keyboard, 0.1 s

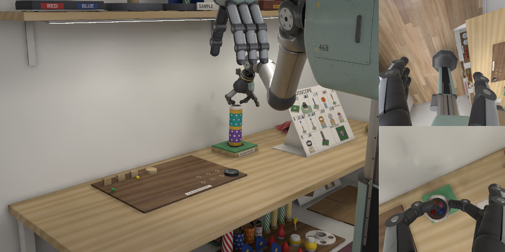R 212 417 2003, -20 84 50, 93 -1 38, 24, tips 0 -22 128, 23 93 137, 0 19 130, -23 94 137. L 82 82 875, 0 100 0, -39 0 92, 126, tips 0 76 145, 23 -74 147, 0 -74 147, -23 -74 147. Base. Camera 634, 0 25 97, 100 0 0

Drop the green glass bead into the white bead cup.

R> r1 ring 0 2 -2
